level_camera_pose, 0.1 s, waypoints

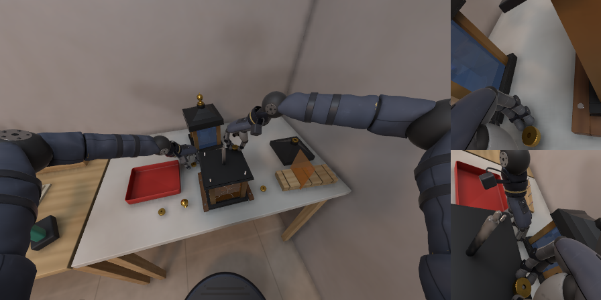R 39 408 429, 0 100 0, -90 0 44, 18, tips 15 30 124, 24 64 125, 6 64 124, -10 43 56, -22 42 51. L -159 575 482, 1 100 1, -63 1 -78, 34, tips 15 -22 124, 24 -71 126, 6 -71 126, -10 -40 66, -21 -39 60. Base. Head 0 45. Camera 590, 0 70 71, 100 0 0
R510602357500600500410500544018t500500500i500500500m500500500r500500500l500500500 L460644370501600501437501422034t500500500i500500500m500500500r500500500l500500500 B500500500 E500500

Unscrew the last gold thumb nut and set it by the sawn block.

R510602357500600500400500495003t500513496i499493498m500495498l501499501 L460644371501600501437502422034 E502503
